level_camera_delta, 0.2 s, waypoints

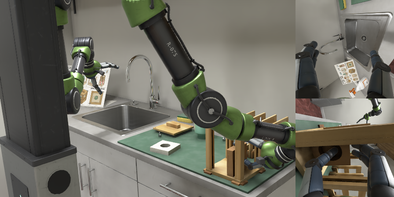R 295 453 1063, -70 9 71, -6 -100 7, 33, tips 0 -26 145, 12 24 146, -12 25 146. L -213 268 1590, 51 54 67, -54 80 -24, 126, tips 0 75 145, 12 -74 147, -12 -74 147. Base. Camera 559, -1 23 97, 100 5 0

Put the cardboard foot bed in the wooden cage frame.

R500500500500500500478t500512500i500488500m500489500 L500500500i500500500m500500500 B500500500
